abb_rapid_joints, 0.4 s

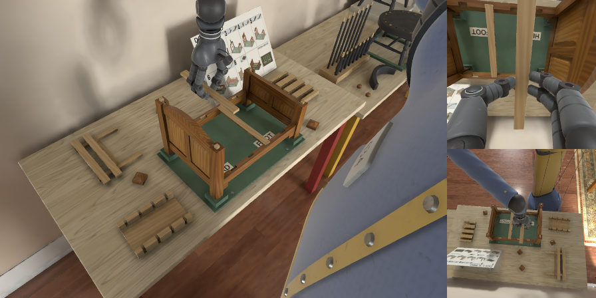R joints 89 78 -107 116 -71 -8 59, 569 -534 1054, 3 3 -100, 38 92 4, 20, tips 0 -22 175, 15 21 177, -15 21 177. Torso joints 947. Base. Camera 206 165 1694, 25 -59 -77, -91 -42 2
MoveAbsJ [88.9,77.8,-107.0,115.7,-71.4,-7.8,59.0], vmax, fine, tool0;
g_MoveTo 20.1;
Set_thumb [0.0,-21.5,175.0];
Set_index [15.2,21.0,176.8];
Set_middle [-15.2,21.2,177.2];
Set_torso [947.0];
Set_base [0.0,0.0,0.0];

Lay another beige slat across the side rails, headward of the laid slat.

MoveAbsJ [84.7,80.1,-113.5,117.5,-62.3,-13.0,56.6], vmax, fine, tool0;
g_MoveTo 5.5;
Set_thumb [0.0,-2.4,166.8];
Set_index [15.2,6.8,171.2];
Set_middle [-15.2,5.6,171.9];
